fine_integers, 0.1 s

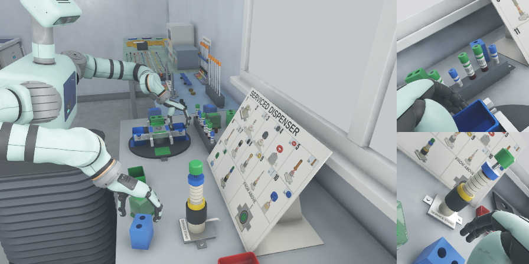R 341 -501 87, 0 0 -100, 96 -29 0, 66, tips 13 0 105, 18 79 105, 3 79 105. L 498 -4 64, 1 -34 -94, -100 -2 0, 41, tips 12 -11 104, 18 -64 105, 3 -64 105. Base. Camera 384 -1005 544, 17 88 -45, 98 -19 -1
34075,-50051,8714,-25235,-18643,-36,6615,1265,-17,10462,1793,7864,10532,336,7852,10521,49783,-351,6394,20582,-20107,3643,4077,1229,-1066,10429,1780,-6395,10504,308,-6412,10484,0,0,0

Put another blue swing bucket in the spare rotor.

34038,-50188,7125,-25237,-18635,-28,4667,1265,1083,10462,1793,6664,10532,336,6652,10521,49836,-309,6442,20580,-20105,3637,2776,1229,-966,10429,1780,-6495,10504,308,-6512,10484,9,5,-1
